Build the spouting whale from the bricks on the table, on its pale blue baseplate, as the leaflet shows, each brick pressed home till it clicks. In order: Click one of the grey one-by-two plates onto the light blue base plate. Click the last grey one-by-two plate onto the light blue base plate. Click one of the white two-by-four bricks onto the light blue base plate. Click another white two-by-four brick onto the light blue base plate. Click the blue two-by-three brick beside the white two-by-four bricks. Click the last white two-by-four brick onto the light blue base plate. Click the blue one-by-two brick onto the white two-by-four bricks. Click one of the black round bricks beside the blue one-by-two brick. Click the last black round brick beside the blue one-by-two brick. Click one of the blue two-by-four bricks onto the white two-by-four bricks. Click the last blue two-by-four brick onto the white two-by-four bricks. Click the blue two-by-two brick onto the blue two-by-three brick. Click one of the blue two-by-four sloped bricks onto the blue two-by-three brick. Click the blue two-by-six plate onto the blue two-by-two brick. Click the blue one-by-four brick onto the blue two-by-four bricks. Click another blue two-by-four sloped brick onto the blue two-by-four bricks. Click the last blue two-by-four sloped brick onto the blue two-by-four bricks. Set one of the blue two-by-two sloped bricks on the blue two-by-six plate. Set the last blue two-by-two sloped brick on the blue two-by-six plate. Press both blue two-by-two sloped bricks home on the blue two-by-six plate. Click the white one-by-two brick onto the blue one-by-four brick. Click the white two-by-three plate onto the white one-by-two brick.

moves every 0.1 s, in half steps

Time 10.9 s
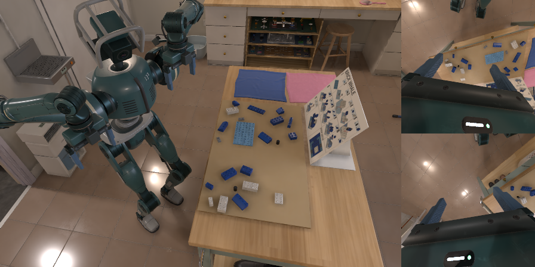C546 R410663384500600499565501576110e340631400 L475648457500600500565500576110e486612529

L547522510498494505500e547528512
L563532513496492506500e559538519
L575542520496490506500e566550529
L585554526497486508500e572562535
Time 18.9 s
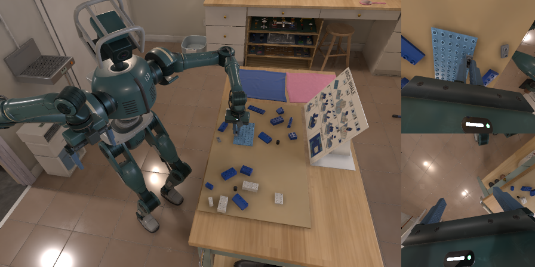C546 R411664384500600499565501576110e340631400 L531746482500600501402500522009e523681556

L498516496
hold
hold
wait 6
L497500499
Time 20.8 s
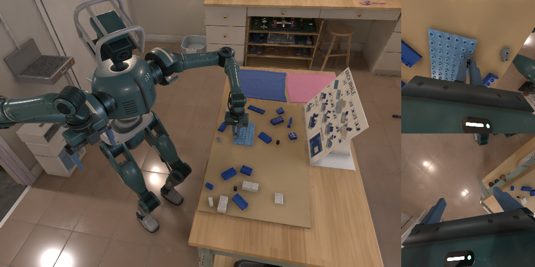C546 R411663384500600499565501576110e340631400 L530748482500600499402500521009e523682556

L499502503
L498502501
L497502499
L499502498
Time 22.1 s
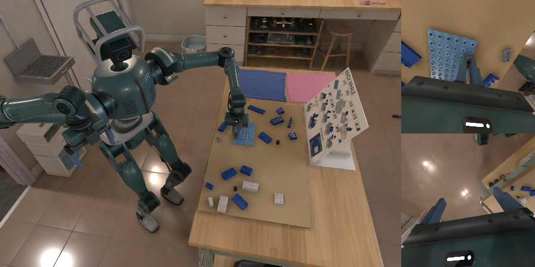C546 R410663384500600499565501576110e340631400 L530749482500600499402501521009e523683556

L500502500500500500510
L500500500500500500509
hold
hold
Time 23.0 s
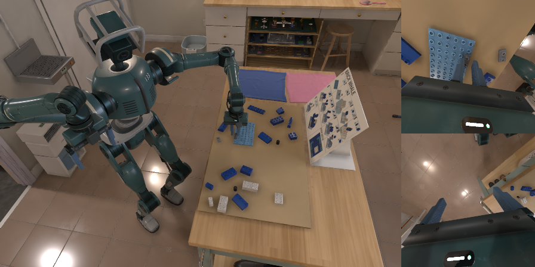C546 R411663384500600499565501576110e340631400 L528746481500600499401501515018e523682556

L423472485502452499512
L415484483502446499500
L425494484500452500500
L451502491500468500500
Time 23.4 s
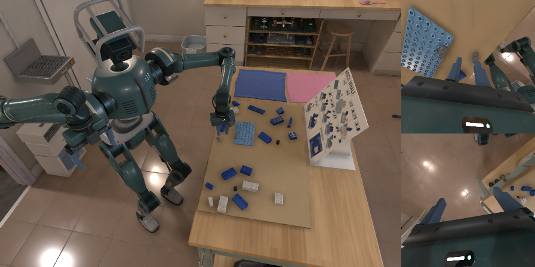C546 R411663384500600499565501576110e340631400 L512742478501600500402501480030e523681553

L478502496501484502500
L493502499
hold
hold
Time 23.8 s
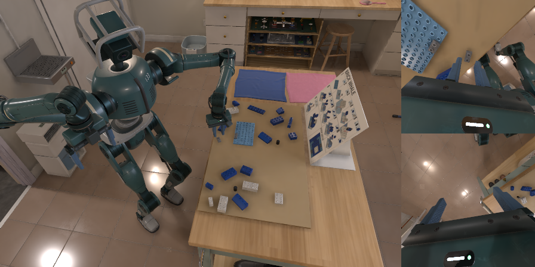C546 R411663384500600499565501576110e340631400 L509743478500600500404500473030e524682551

hold
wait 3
L500510500499500498484
L499522503
L499534503500502500500e500504500
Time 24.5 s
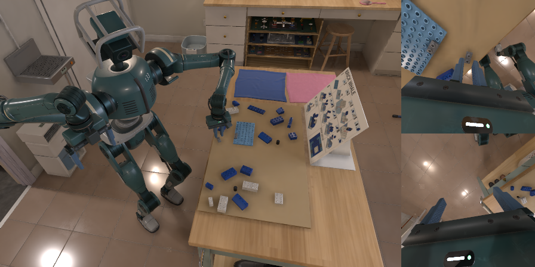C546 R411663384500600499565501576110e340631400 L509746478501600500404501473015e523682552

L499538503e500506500
L500528500
L500518500
hold
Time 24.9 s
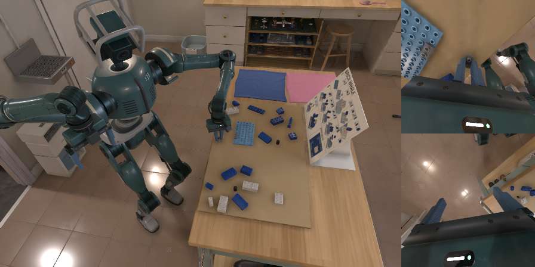C546 R411663384500600499565501576110e340631400 L509751478500600500403500474014e523684551

hold
L500502500500500500486
hold
hold
hold
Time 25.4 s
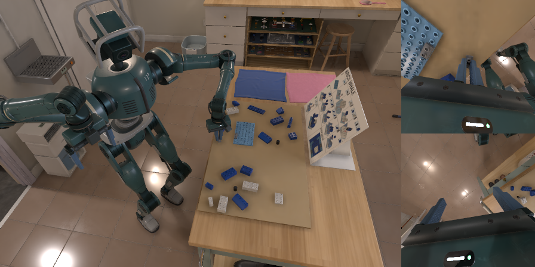C546 R411663384500600499565501576110e340631400 L509751478500600500403500474009e523684551

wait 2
L504490500500502500500
L515476499500504500500
L538460499500512500500
L563452500500520500500
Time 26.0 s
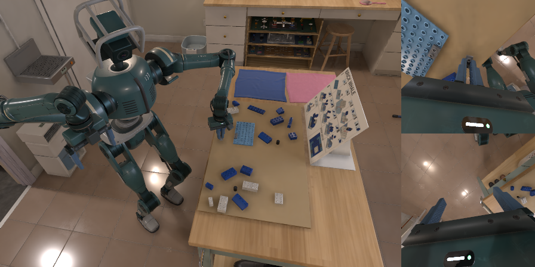C546 R411663384500600499565501576110e340631400 L512746478500600500402500478009e523682552

L589462499499528503500
L610482500501536502500
L616494499500540500500
L612500499499538498500
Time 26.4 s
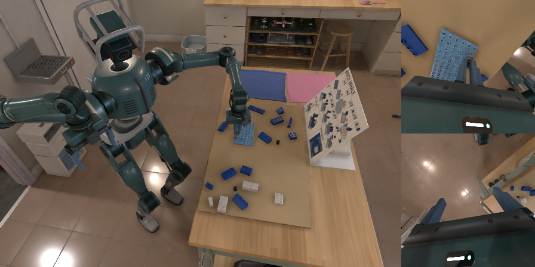C546 R411663384500600499565501576110e340631400 L534741478499600500400499503009e523680552

L592512500499530498500
L567522500500522500500
L539526498502514499500
L518524500501506497500
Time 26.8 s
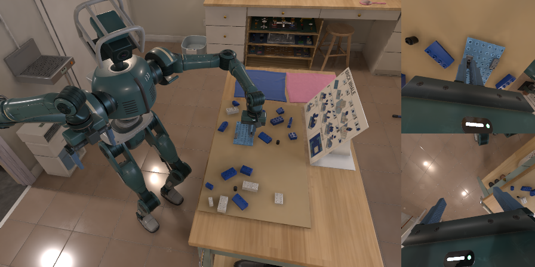C546 R411663384500600499565501576110e340631400 L549744477499600500402499520009e524682548

L504516500499502498500
hold
hold
hold
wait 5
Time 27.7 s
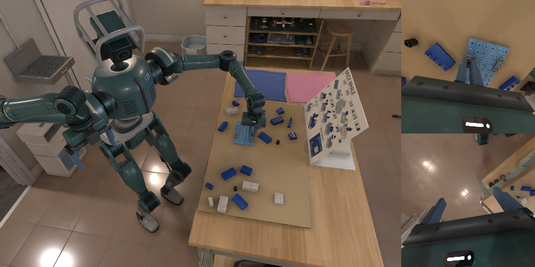C546 R411663384500600499565501576110e340631400 L550746477500600500402500520009e524683548

L500504500
L500508500
L499512498500502500500
L499510498
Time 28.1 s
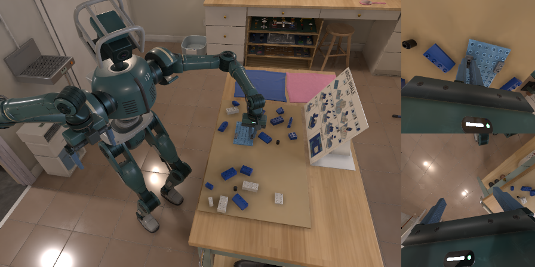C546 R411663384500600499565501576110e340631400 L550748477500600500402500521009e524683548

L500506500
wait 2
L502504504
L503502505
L500502504
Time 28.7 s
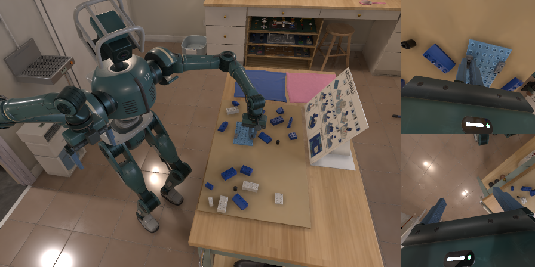C546 R411664384500600499565501576110e340631400 L550748477500600499402500521009e524683548

L498500501
L498502496
L500502496
L501502497
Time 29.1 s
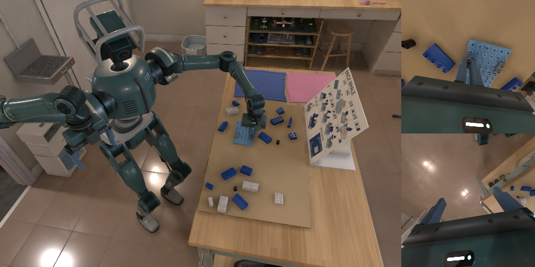C546 R411663384500600499565501576110e340631400 L550748477500600500402500521009e524683547

L503502501
L503506501
L500510500
L500514500
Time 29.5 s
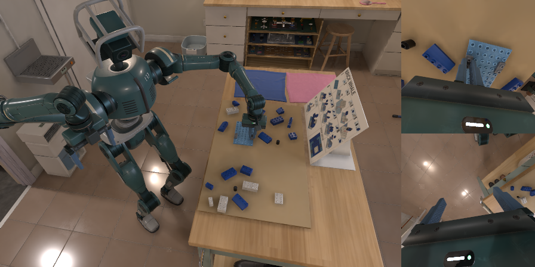C546 R410663384500600499565501576110e340631400 L550749477500600500402500521009e524684547

L500516500
hold
hold
L500514500500500500500
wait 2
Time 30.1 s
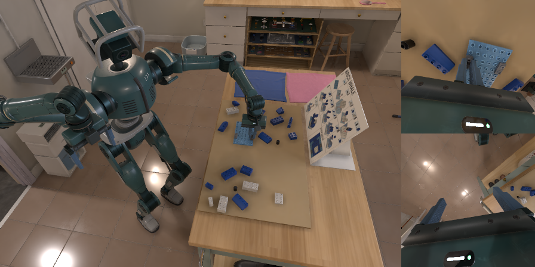C546 R410663384500600499565501576110e340631400 L550749477500600499402500521009e524684548

L500508500
L500502500500500500510
L500500500500500500509
hold
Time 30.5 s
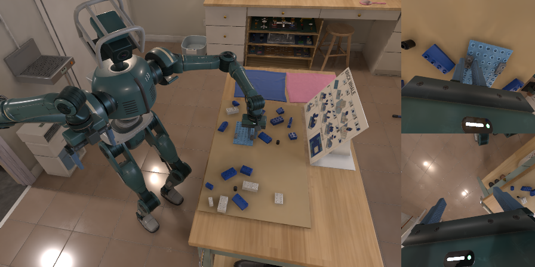C546 R411664384500600499565501576110e340631400 L550749477500600499402500521018e524684548

hold
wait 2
L499488503
L496474509500498500500
L487468531500492500500
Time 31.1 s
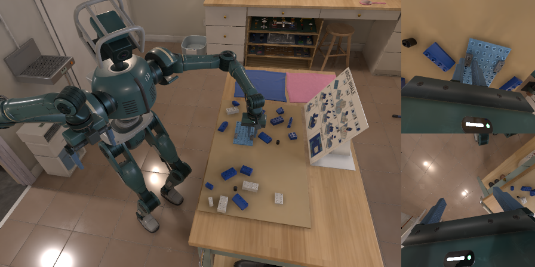C546 R411663384500600499565501576110e340631400 L550747478500600499402500520018e524683549

L477470556500486500500e491480561
L467480586500478500500
L460494608501474502540
L454500617501470502540
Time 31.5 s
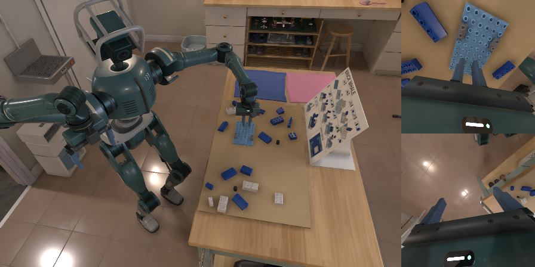C546 R411663384500600499565501576110e340631400 L543742495501600500400501506023e519680567

L453500620501470502540
L453500620501470502540
L457502614501472502537
L463502595501476502500
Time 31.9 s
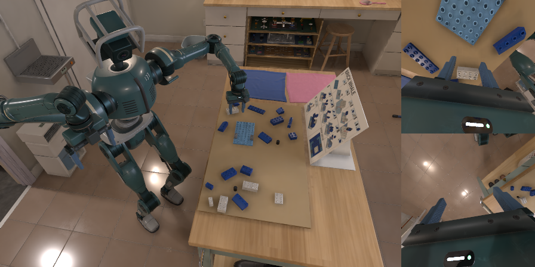C546 R411663384500600499565501576110e340631400 L534742520500600499401500484059e506680590

L472500573501482502500
L483500542501490502500
L493502517501494502500
L500502504
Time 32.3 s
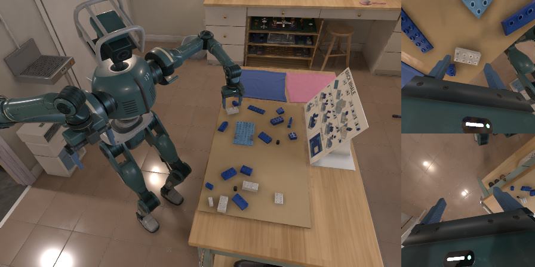C546 R411663384500600499565501576110e340631400 L530743530500600500403500475078e498679598

hold
hold
hold
hold
L502508499501502497500
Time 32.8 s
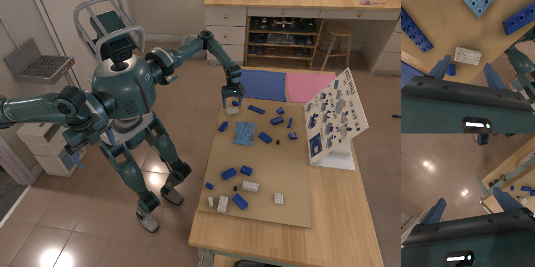C546 R411663384500600499565501576110e340631400 L530743531499600500403499475078e498679598

L504518498
L502530499
L503536501
L502528499
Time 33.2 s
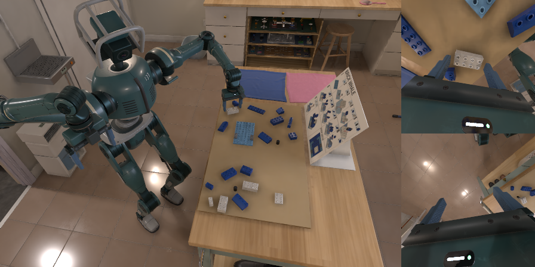C546 R411663384500600499565501576110e340631400 L531748530500600500403500476078e499679597

L500514500
L500506500
hold
hold
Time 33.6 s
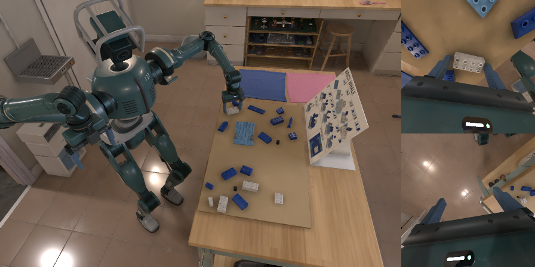C546 R411663384500600499565501576110e340631400 L531750530500600500403500476078e499679597

L500500500500500500460
L500498500500500500460
L500498500500500500460
L500500500500500500460
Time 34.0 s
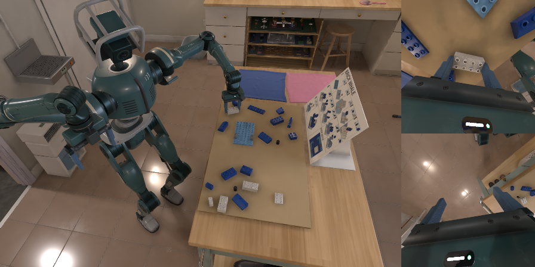C546 R411663384500600499565501576110e340631400 L531750530500600500403500476063e499679597

L500500500500500500490
L500500500500500500490
L500500500500500500490
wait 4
L499486498
L501468493500496500500
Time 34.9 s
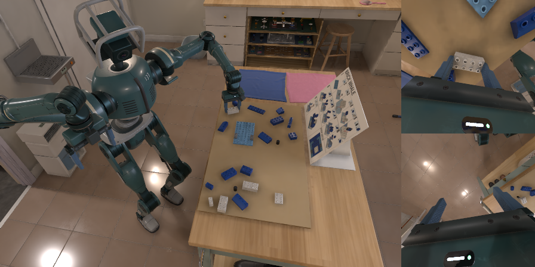C546 R411663384500600499565501576110e340631400 L531749530500600500403500476063e499679597

L505456470500480500500
L509454442500460500500
L514470408500438500500
L518488381500420500500e577500405
